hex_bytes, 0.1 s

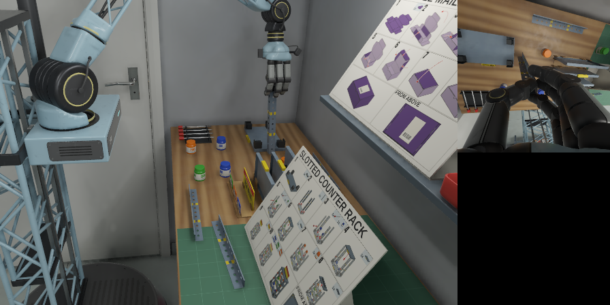R 184 428 1357, 5 98 -18, 24 -19 -95, 0, tips 0 -6 174, 30 -3 173, 0 13 179, -30 -3 173. Base. Camera 1509, 1 45 89, 100 -3 0

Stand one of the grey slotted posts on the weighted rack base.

8007D77B581780C764FFF800800800800800800800800800800800800800800800
